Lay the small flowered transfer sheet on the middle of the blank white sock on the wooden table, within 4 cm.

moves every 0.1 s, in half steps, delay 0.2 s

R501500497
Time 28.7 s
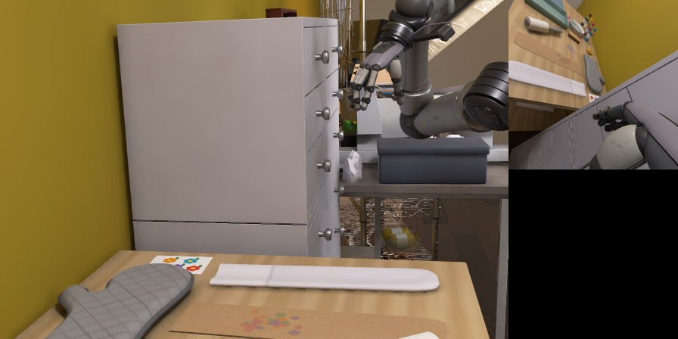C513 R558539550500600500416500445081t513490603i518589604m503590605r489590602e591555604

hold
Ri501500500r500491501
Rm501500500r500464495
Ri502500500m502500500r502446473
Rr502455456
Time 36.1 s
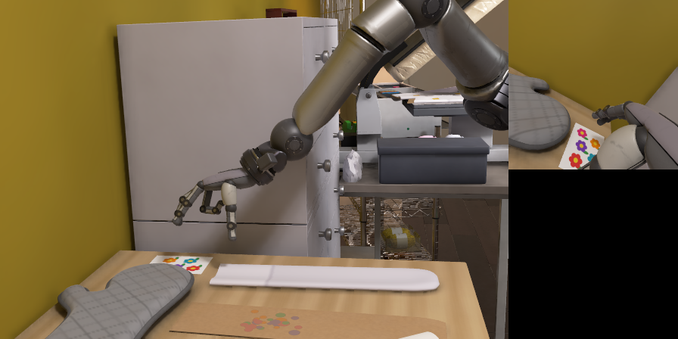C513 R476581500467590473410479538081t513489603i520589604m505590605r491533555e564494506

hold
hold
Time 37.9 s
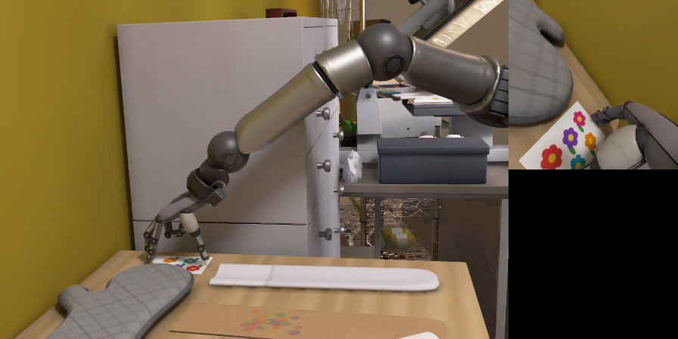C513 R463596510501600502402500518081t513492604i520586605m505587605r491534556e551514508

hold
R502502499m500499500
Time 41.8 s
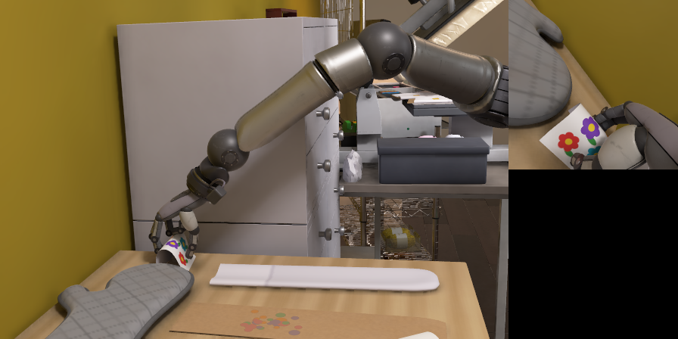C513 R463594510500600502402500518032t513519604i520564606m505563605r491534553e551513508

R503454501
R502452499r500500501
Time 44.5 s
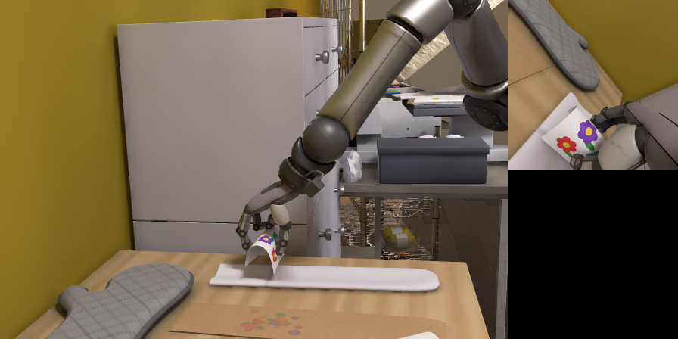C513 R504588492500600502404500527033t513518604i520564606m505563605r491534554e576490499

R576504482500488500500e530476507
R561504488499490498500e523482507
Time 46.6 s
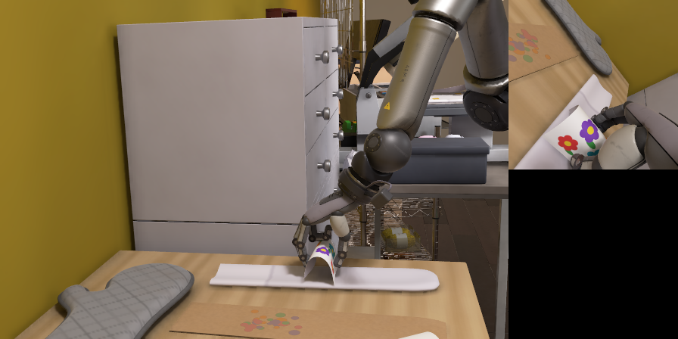C513 R524592487501600502404500527033t513518604i520564606m505563605r491534554e580485501

hold
hold
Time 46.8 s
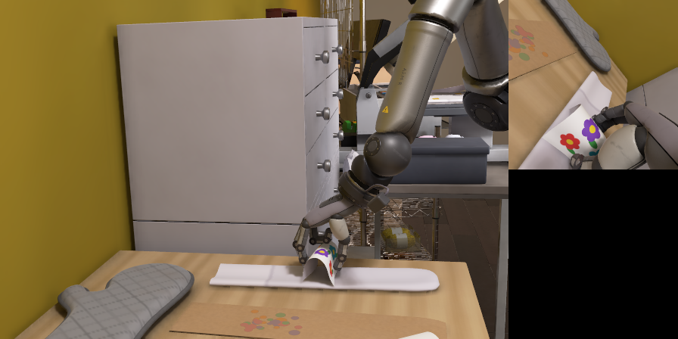C513 R524593487501600501405500531033t513518604i520564606m505563605r491534554e579486502

Rt500498501i500501500m500501500
Rt500490502i500508501m501509501
Rt500481501i500516500m500517501r500500501
Rt500480499i500517499m500518500
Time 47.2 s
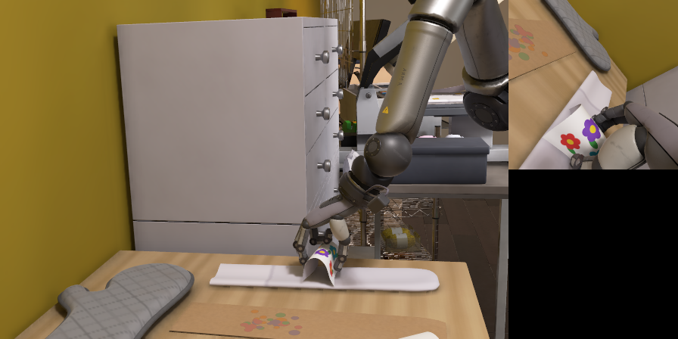C513 R524593487501600501405500531033t513518604i520564606m505563605r491534554e579486502

Ri500512499
Rm500506499
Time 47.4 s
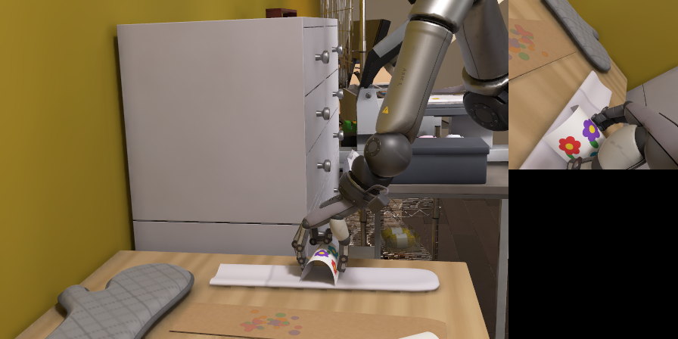C513 R524593487501600501405500531049t513510606i520572607m505571606r491534555e579486502

hold
hold
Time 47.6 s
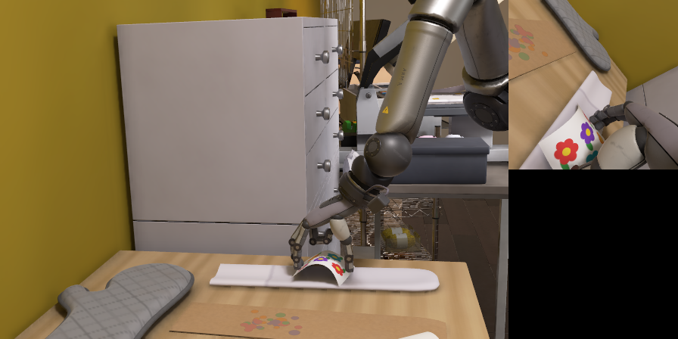C513 R524593487501600501405500531070t513498605i520582606m505581606r491534555e579486502

R502492499t500493499i500506499m500507500
R502480499
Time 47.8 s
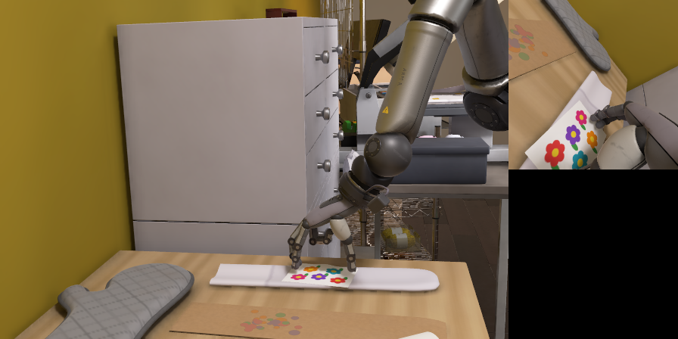C513 R524593487501600501405500531075t513496604i520584606m505583605r491534555e579486502

R502460499499504503500t500495499m500505500
R498438497494508506500
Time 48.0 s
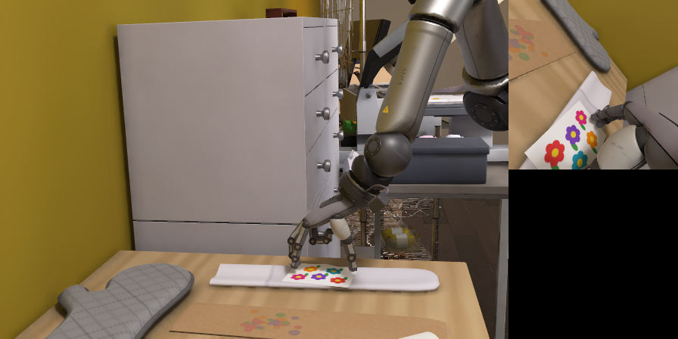C513 R524593487501600502405500531081t513492604i520587605m505587606r491534555e579485502

R491420489490514511500
R482408474486518516500e527464540
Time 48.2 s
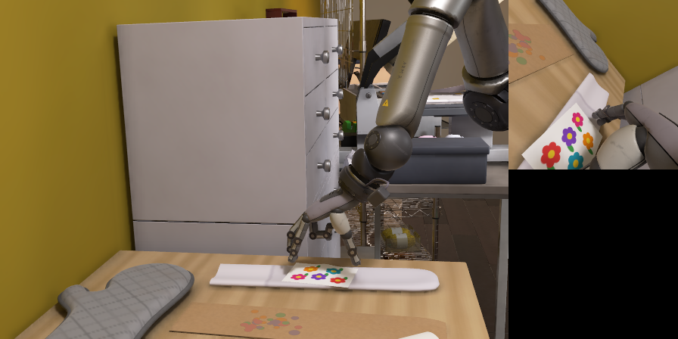C513 R524590487500600501405499532081t513489603i520589604m505589605r491534555e579484503

R472410463485522518500e521474530
R467420457487520517500
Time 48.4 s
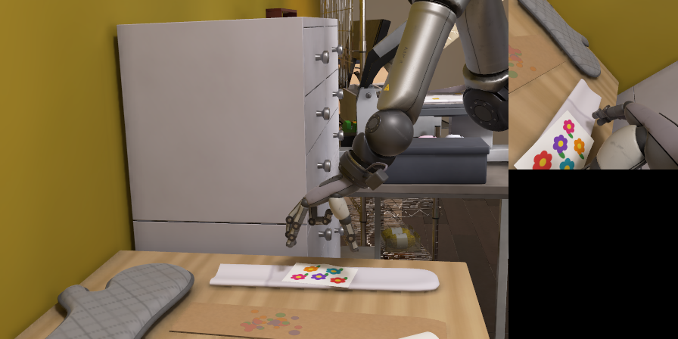C513 R523583486497600498407498535081t513489603i520589604m505589605r491534555e582481507

R468440459490516513500
R475458466492510510500
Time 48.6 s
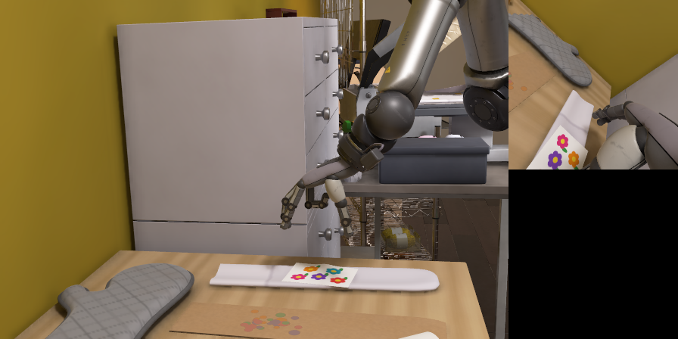C513 R520575483491599494409494541081t513489603i520589604m505589605r491534555e584478509

R484474477
hold
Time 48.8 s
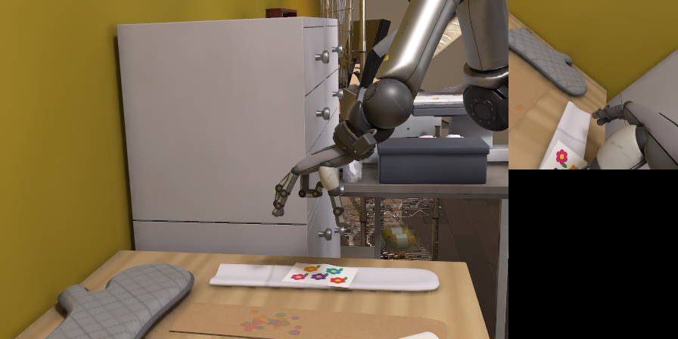C513 R517570479487599492411492546081t513489603i520589604m505589605r491534555e584478510

hold
hold
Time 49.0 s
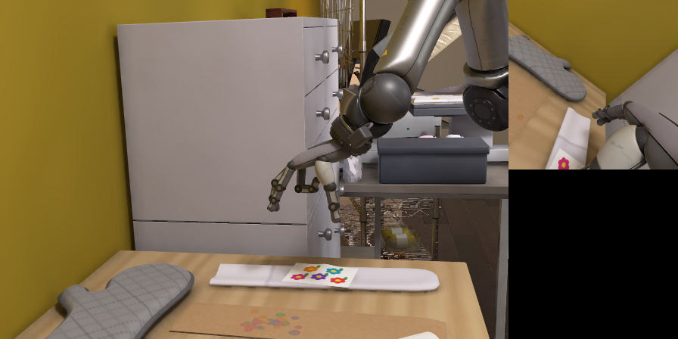C513 R516568477486599491412492547081t513489603i520589604m505589605r491534555e584478510

hold
hold
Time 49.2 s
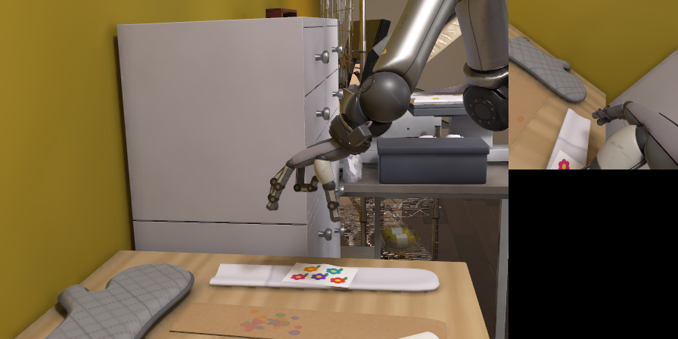C513 R516568477485598490412492547081t513489603i520589604m505589605r491534555e584478510

hold
hold
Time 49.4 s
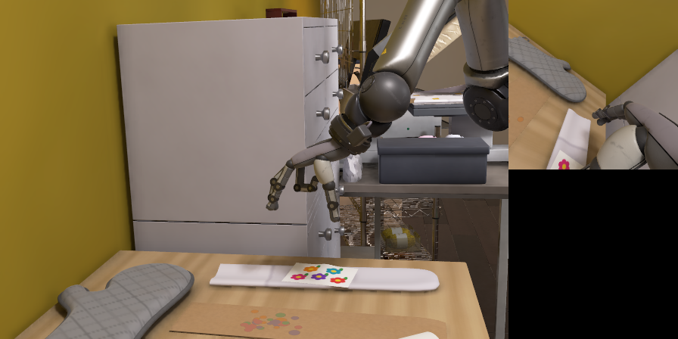C513 R516568477485598490412492547081t513489603i520589604m505589605r491534555e584478510

hold
hold
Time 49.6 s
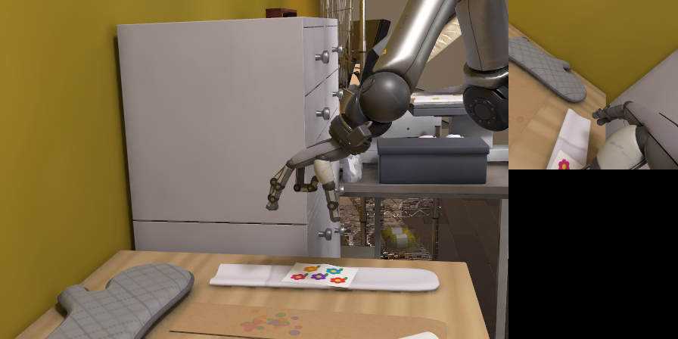C513 R516568477485598490412492547081t513489603i520589604m505589605r491534555e584478510

hold
hold
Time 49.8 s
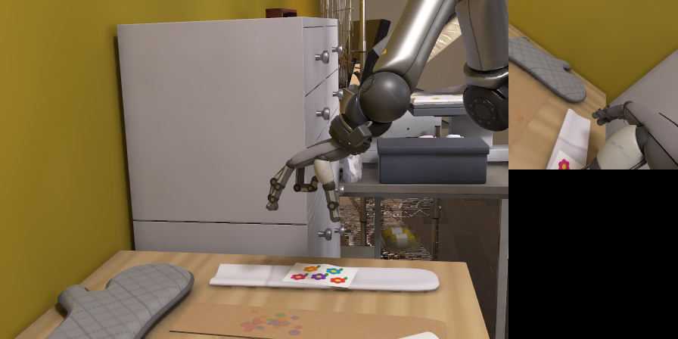C513 R516568477485598490412492547081t513489603i520589604m505589605r491534555e584478510

done
